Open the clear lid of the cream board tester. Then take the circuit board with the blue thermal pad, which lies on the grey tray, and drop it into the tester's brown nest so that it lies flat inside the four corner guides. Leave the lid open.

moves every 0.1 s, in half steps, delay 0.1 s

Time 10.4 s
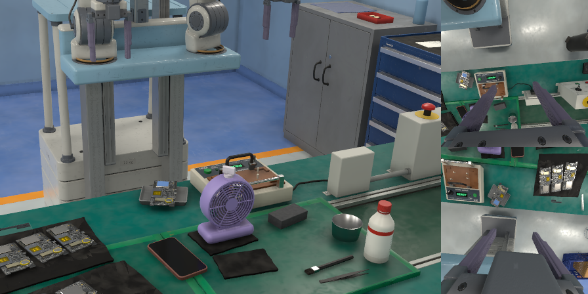C522 R432597628500600500411500455080e409507692 L546592687500600500589500545080e492507731

hold
L498504498500498502500
L495510493498494504494
L490522485497486508500
L485536476495478511495
L478552465492470515500
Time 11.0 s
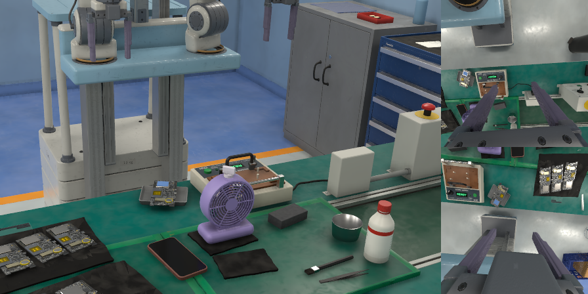C522 R432597628500600500411500455080e409507692 L544595685497600499587503550069e493506730

L473564457490462519495
L469570450490458521500
L468572446489454523494
L466574444487454523500
L466574442487452523495
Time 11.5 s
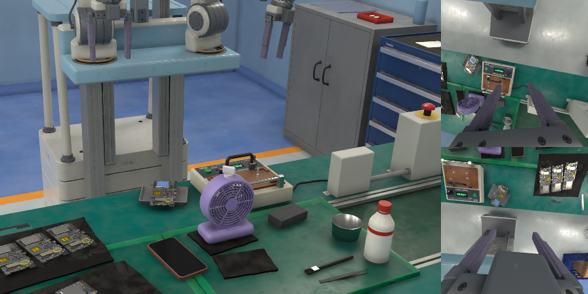C522 R432597628500600500411500455080e409507692 L539606677486599491571516568058e499507725

L466574444487454523500
L466574442487454525494
L468574444487454525500
L468574442487452525495
L470574444487452523500
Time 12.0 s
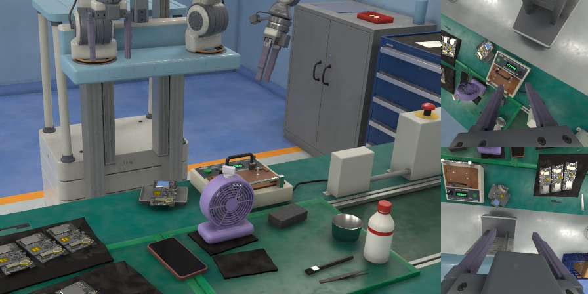C522 R432597628500600500411500455080e409507692 L533621666476594477543532584042e508509717

L470574444487452523494
L472574447487454523500
L472574447489454523500
L476574447489454525500
L478576449489452525500
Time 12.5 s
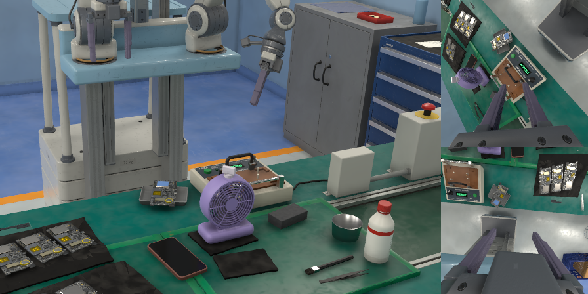C522 R432597628500600500411500455080e409507692 L526636654470587460507543590036e521516703

L479578451487452525500
L481580454487452523497
L485576458488454521497
L490570463490458519500
L493558471492466515500
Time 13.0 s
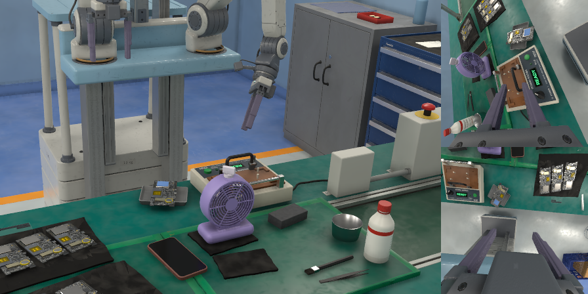C522 R432597628500600500411500455080e409507692 L523650646471579446476548584033e530526692

L496544479495474511500
L498530486495482508500
hold
hold
hold
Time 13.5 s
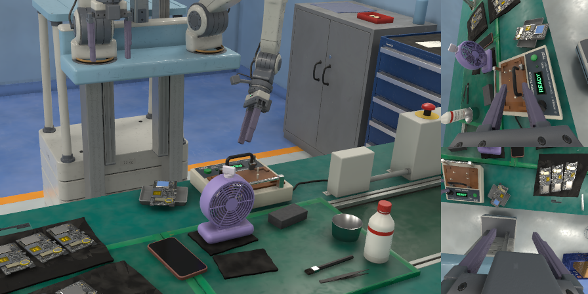C522 R432597628500600500411500455080e409507692 L522657642474575440461549578033e535536684

hold
hold
L498506496
L495514489
L492526479
L487536470500500498496
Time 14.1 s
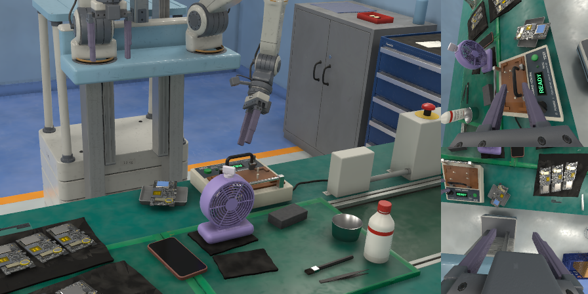C522 R432597628500600500411500455080e409507692 L522658641474575439460549578033e535537683

L486542466
L485542468
L489534475
L492524481
hold
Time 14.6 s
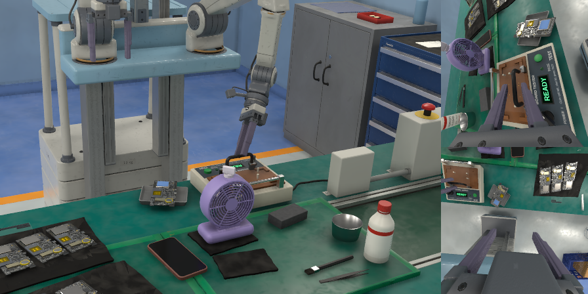C522 R432597628500600500411500455080e409507692 L519666635475576439461549578029e534545675

hold
hold
L500500500500500500471
hold
L500500500
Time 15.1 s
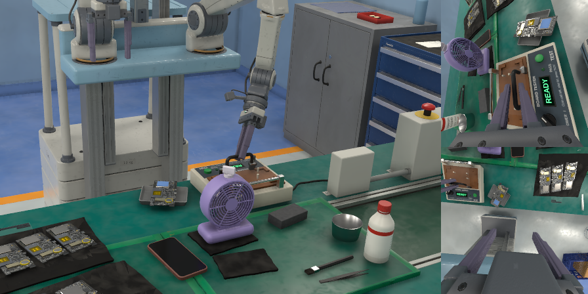C522 R432597628500600500411500455080e409507692 L519667635475576439461549578009e534545674

hold
L500498498
R504508500498502498500 L502492496
R510520499499506494500 L503484494
R522540500497514490500 L508468487
R534560500496520483500 L513452477
R548582499492528479500 L518440466498500500500
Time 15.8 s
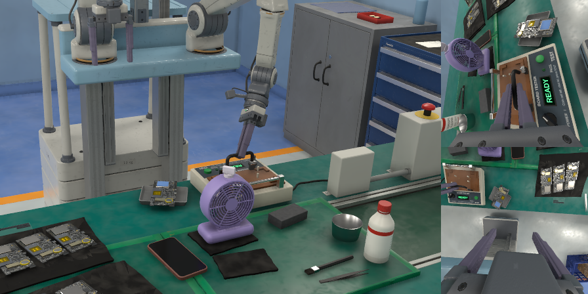C522 R434601628503600499409502458080e409507692 L519665634474576440461548578010e533544675

R558600501493532477500 L523434454500498500500
R566610501490534479500 L529432443502498502500
R570616502492534481500 L533438435506498503500
R570618502492532485500 L534448429511498507500
R570620502491530489500 L537458426515496508500
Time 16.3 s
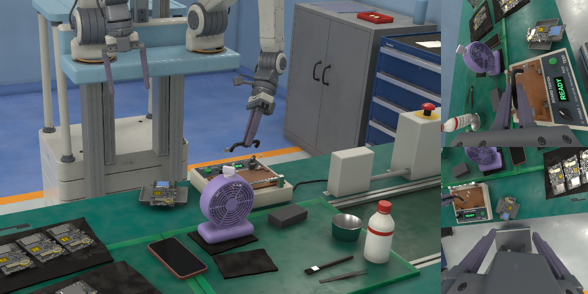C522 R446620628516598492404514477080e413507683 L523653626472577443461545580010e528534680

R568622500489526495500 L539468422519496510500
R566622499484524498500 L539478420521496510500
R563622497479520504500 L539488420523496511500
R557620494475518507500 L539498422523496511500
R549620491471516511500 L536506428521496508500
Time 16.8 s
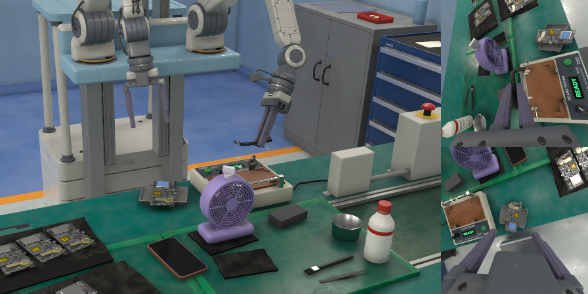C522 R460646628515597479401514493080e434515660 L531647611466582455458530586010e528537677

R544618487464512512500 L531510435519496508500
R536618482460510514500 L526512449515496506500
R531614477456508513500 L518512462511496505510
R521602476458506513500 L513508475506496503505
R515588477461506510500 L505506489504498500500
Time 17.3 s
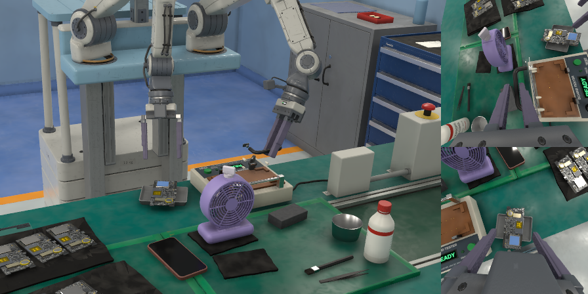C522 R466667625505590458400505498080e459533653 L535649602463585463456519588019e530545672

R508568481469504507500
R504548486475502505500
R501528492
hold
hold
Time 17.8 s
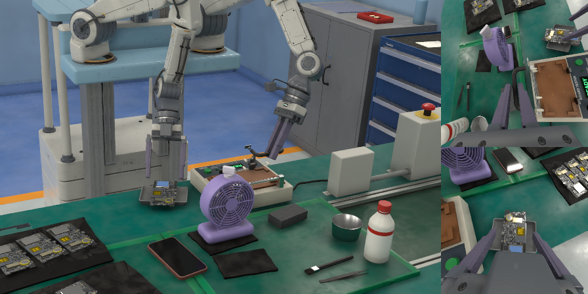C522 R468678622500581442400500500080e476553654 L536650601463585464456518588015e530547671

hold
hold
R500506496 L502494502
R499514492 L506484505498500500500
R500528486 L509468509496500500500
R500538484 L515450514492500499500
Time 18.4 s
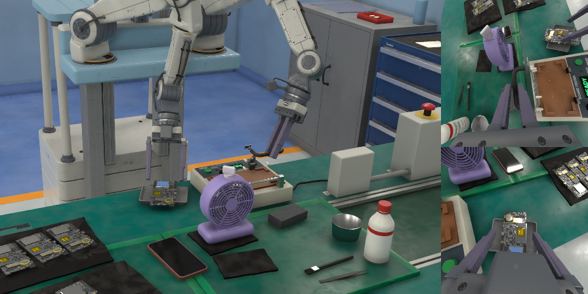C522 R468679621500581441400500500080e476554654 L536649601463585463456518588015e530546671

R500542486 L528436523488500497500
R499540490 L541430533484500496500
R499532494 L557440549482502496500
R500522498 L563456563482502498516
L558478579486502502500
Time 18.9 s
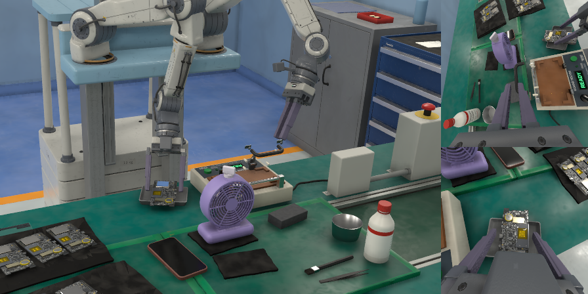C522 R468687619500581441400500500080e478562651 L543637607465583456456527586016e531538678

R500506500500498500460 L542496593489502505527
R500502500500498500460 L516514606493504507500
R500500500500500500460 L495526614497504508525
R500500500500500500490 L479532612501502508500
R500500500500500500490 L474532604503502508500
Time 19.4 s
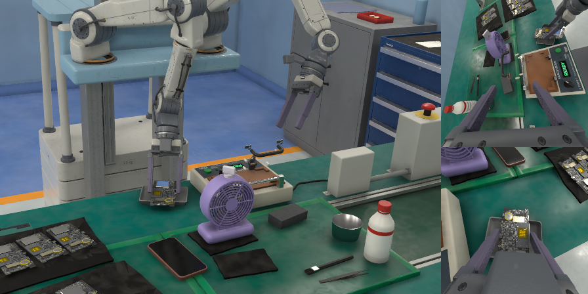C522 R468688619500581441400500500066e478564650 L549638625461578452457531585080e537534689

R500500500500500500490 L477526582
L481520560504502504500
L488512535
hold
hold
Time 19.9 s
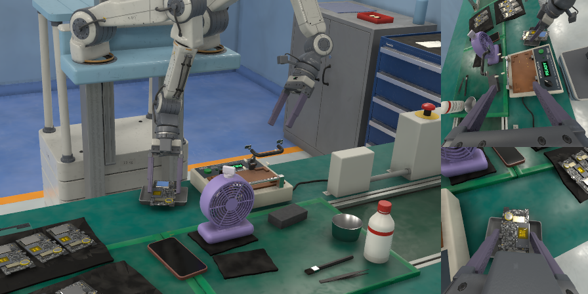C522 R468688619500581441400500500066e478564650 L545642639458578453456528586080e539532694

hold
hold
R500492500500498500500
R502484500500496500500 L500500500
R506468501500490500500
R510456503500482500500
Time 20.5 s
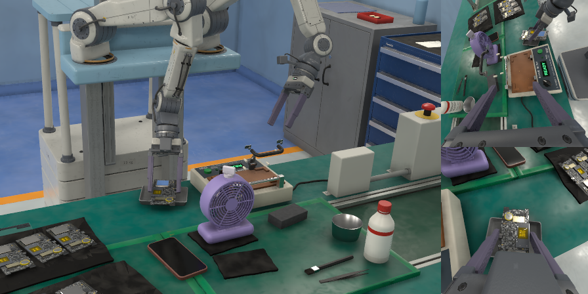C522 R468686619501581441400500498066e478563650 L545642639458578454457528586080e539532694

R515446506500470500500
R519440508500460500500
R525440509500454500500
R531444512500450498500
R535448512500448498500
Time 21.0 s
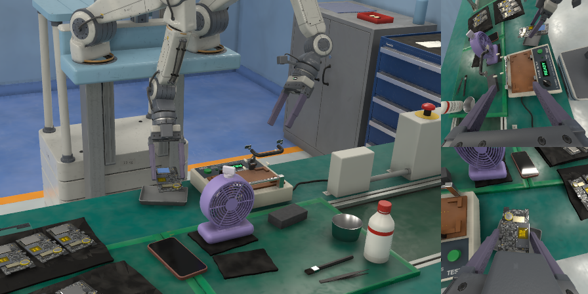C522 R471676620513581443403500477066e473553650 L545642639458578454457528586080e539532694

R539454512500446500500
R543458513500446500500
R547462513500446500500
R549466516500446500500
R551470516500446500500
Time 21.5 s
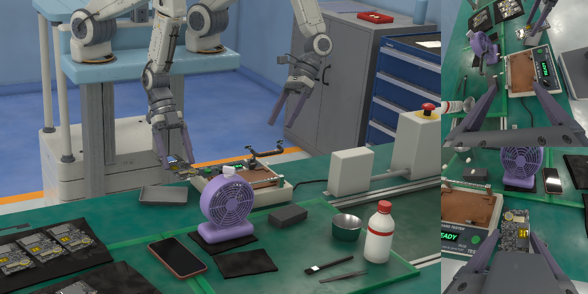C522 R479668622533581451417500444066e466544648 L545642639458578454457528586080e539532694

R553476516500446500500
R555478514500446498500
R557484514500446498500
R557486514500446498500
R559490515500446500500
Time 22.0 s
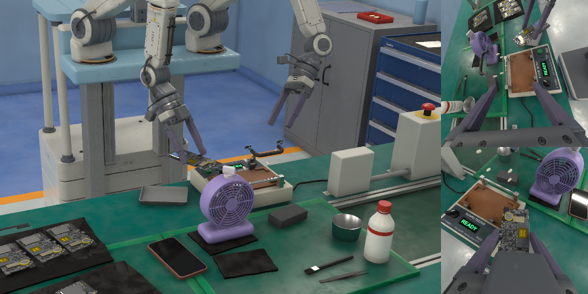C522 R491663626549581468445501417066e459538646 L545642639458578454457528586080e539532694

R559492513500446500500
R559496513500446500500
R559500511500446500500
R557504510500448500500
R557506508500448500500
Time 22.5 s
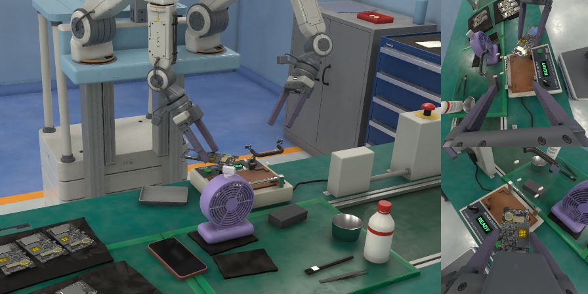C522 R501662628557581485474501403066e457538645 L545642639458578454457528586080e539532694

R557508508500446500500
R558510506500446500500
R556514506500446500500
R554516504500446500500
R554520502500446500500
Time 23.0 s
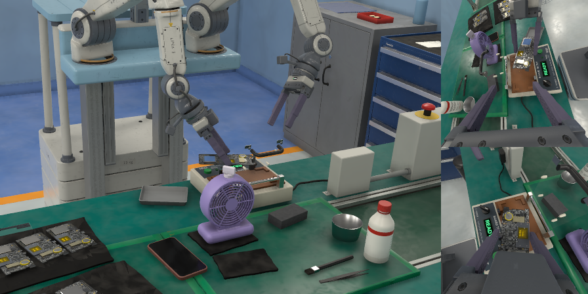C522 R513665629558581508512501401066e459544641 L545642639458578454457528586080e539532694

R555524498500448500500
R551528496500452500500
R549528493500460500500
R541526493500470500500
R531522493
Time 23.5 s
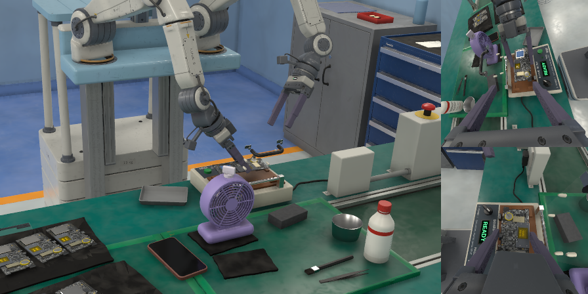C522 R522669629554581524539501408066e463552638 L545642639458578454457528586080e539532694

R519514496500490500500
hold
R504502498
hold
hold
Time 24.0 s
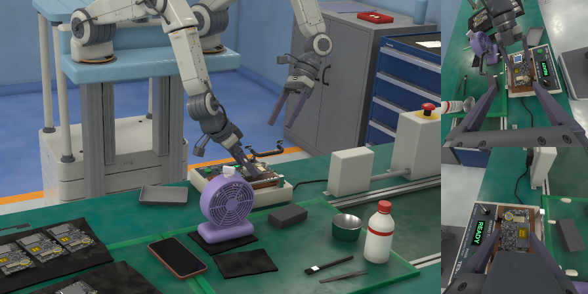C522 R526672628552581527545501411066e465557636 L545642639458578454457528586080e539532694

hold
R500502500
R500506500498500500500
R500514500
R500520500
R500524500
R500526498
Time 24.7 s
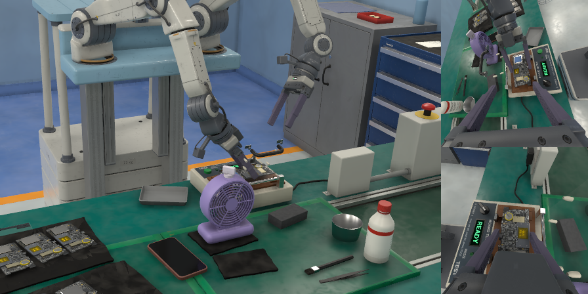C522 R526673628552581527545500411066e466558636 L545642639458578454457528586080e539532694

R500522500
R500516500
R498510500
hold
hold
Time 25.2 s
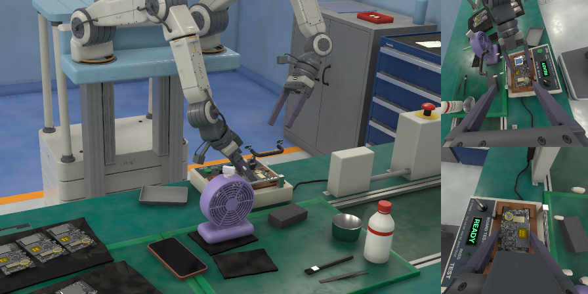C522 R526677628552581527545500411066e466561635 L545642639458578454457528586080e539532694

hold
R500500500500500500510
R500500500500500500506
hold
hold
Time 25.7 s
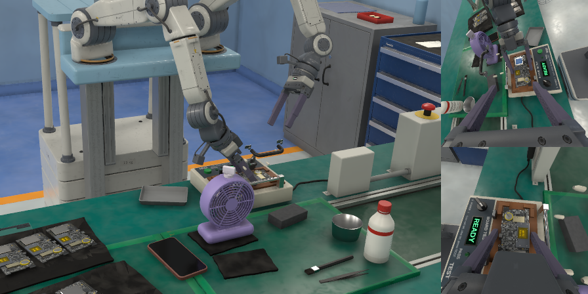C522 R526677628552581527545500411072e466562635 L545642639458578454457528586080e539532694

R500498500
R496492500
R490480497
R475460491
R461438488
R443416488
R429402490500500502506
